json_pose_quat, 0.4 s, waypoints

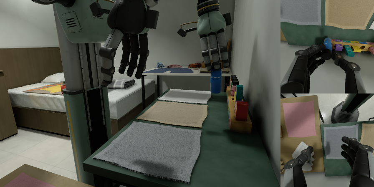R 420 -266 1070, -25 -7 -97, -26 97 0, 78, tips 0 -49 145, 23 47 147, 0 47 147, -23 47 147. L 536 28 1061, 20 4 -98, -26 97 -1, 21, tips 0 18 144, 23 -14 145, 0 -21 147, -23 -13 145. Base. Camera 696 -539 1121, -61 75 -25, 78 62 -5
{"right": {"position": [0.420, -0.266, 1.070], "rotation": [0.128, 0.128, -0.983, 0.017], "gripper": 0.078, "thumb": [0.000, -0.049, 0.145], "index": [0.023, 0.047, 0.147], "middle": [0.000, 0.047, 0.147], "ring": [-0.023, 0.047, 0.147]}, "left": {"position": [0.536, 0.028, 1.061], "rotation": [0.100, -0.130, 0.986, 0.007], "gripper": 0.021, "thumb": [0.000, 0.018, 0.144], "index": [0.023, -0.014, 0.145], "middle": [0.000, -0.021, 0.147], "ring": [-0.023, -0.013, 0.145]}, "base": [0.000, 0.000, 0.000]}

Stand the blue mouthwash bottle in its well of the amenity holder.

{"right": {"position": [0.420, -0.265, 1.070], "rotation": [0.128, 0.127, -0.983, 0.018], "gripper": 0.079, "thumb": [0.000, -0.050, 0.145]}, "left": {"position": [0.545, 0.184, 1.071], "rotation": [0.096, -0.127, 0.987, 0.007], "gripper": 0.007, "thumb": [0.000, 0.012, 0.142], "index": [0.023, -0.013, 0.145], "middle": [0.000, -0.010, 0.143]}}
